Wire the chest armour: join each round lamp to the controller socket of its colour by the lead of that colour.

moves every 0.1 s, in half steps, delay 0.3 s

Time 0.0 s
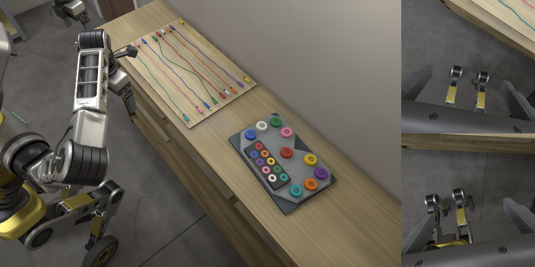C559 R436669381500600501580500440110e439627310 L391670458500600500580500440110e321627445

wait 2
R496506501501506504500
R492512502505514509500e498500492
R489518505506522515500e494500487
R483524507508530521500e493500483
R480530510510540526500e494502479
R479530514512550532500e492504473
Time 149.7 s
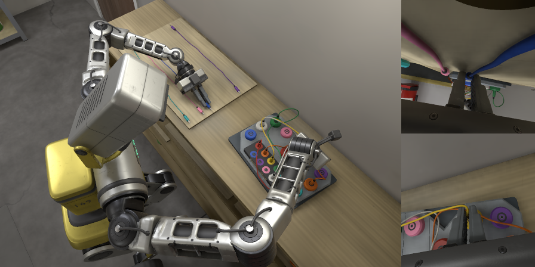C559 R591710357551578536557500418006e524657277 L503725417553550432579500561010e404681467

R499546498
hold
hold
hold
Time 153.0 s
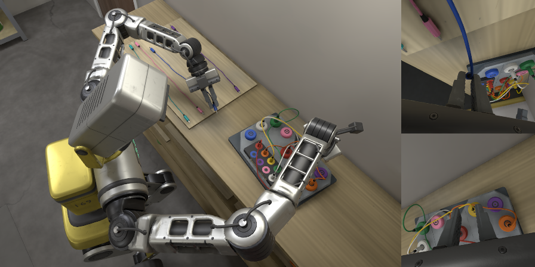C559 R590689353538587530538515409024e521649283 L510708401536578450593463509010e430665465

R504486499 L532478445543534489500
L533478442543534489500
L536478439540534488500e572444425
L538480439540536488500
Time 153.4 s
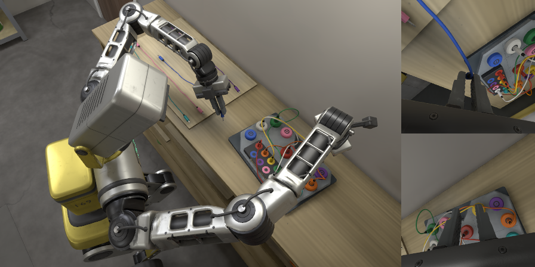C559 R592683353536589530533518407024e521648287 L516703389533589468587458473010e448654455

L542480438541536490500
L543482435541536490500
L547484434540536488500
L554488436540536488500
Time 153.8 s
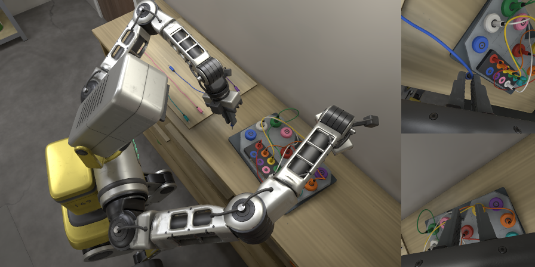C559 R592683353536588530534518407024e521648287 L524699377534593488572466440010e463643438

L553500447538536489500
L547522467536534489500
L533542486529528491500
L518556497521520494500e514512475
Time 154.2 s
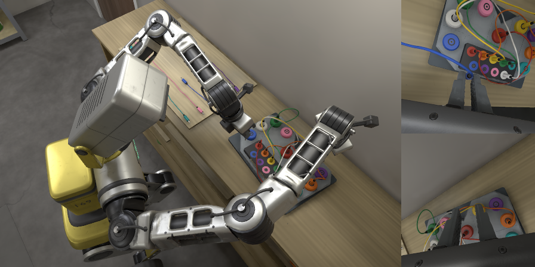C559 R592683353536588530534518407024e521648287 L535696363540591506550483415010e473640417

L506554500512512497500e509510487
L501540502
L498524501
L498512501
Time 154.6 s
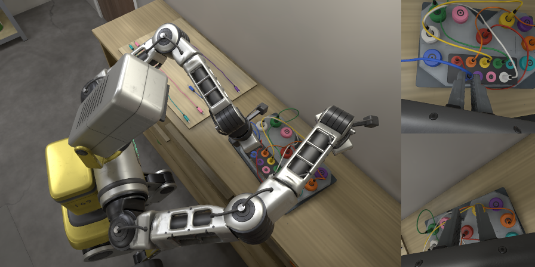C559 R592683353536588530534518407024e521649287 L541705360547587516533499406010e477642410

hold
hold
hold
hold
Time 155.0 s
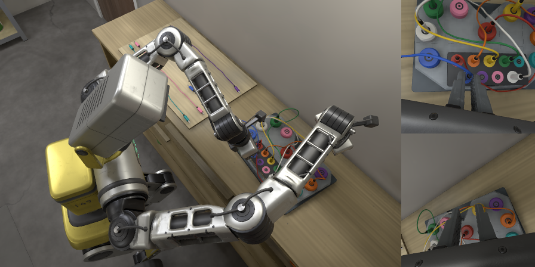C559 R592683353536588530534518407024e521648287 L541710360548587516532500405010e478643411

hold
R500502500 L498498501
hold
R500502500
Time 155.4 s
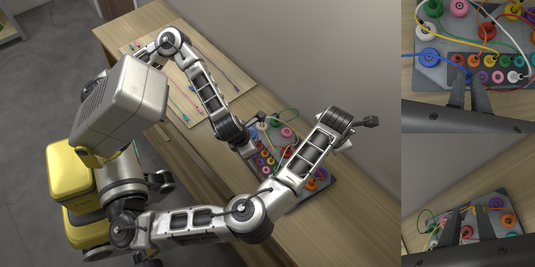C559 R592683353536588530534518407024e521648287 L541710360548587516532499405010e478643411

L499500498502500499500
hold
hold
hold
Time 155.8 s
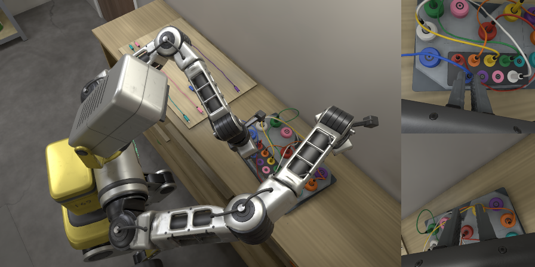C559 R592683353536588530534518407024e521649287 L541709360548587516532499405010e478643410

L500504500
L500510500
L500514500
L500512500
L500510500
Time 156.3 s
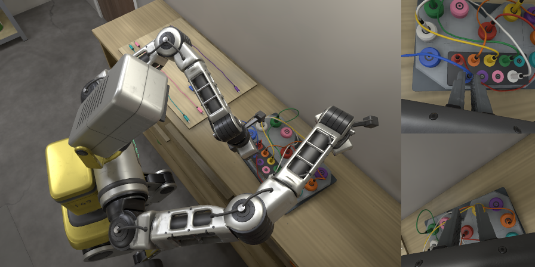C559 R592683353536588530534518407024e521649287 L541710360548586516532500405010e478643410

L500508500
L500508500
L500508500
L500512500
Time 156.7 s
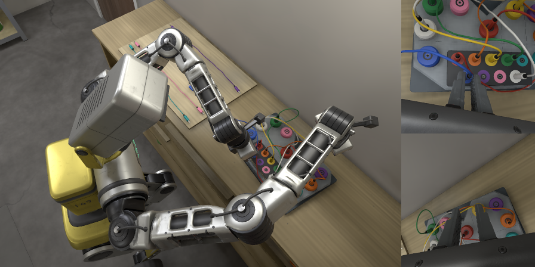C559 R592683353536588530534518407024e521649287 L541712360548586516532500405010e478644410

L500520500
L499524498
L499526498
L499530498
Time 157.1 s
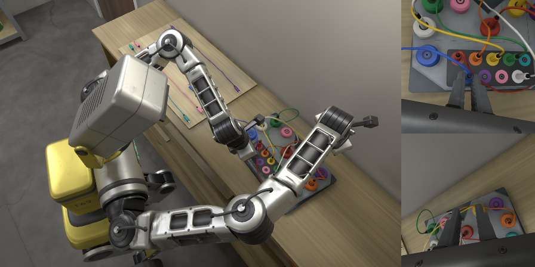C559 R592683353536588530534518407024e521649287 L541714360548586516532500405010e479645410

L500534500
L500530500
hold
hold
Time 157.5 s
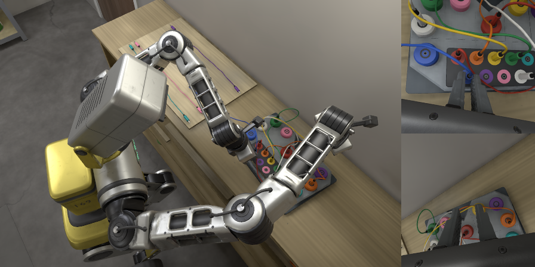C559 R591683353536588530534518407024e521649287 L541716360549585517532500405011e479646410

L499514498
L499500498
L499498498
hold
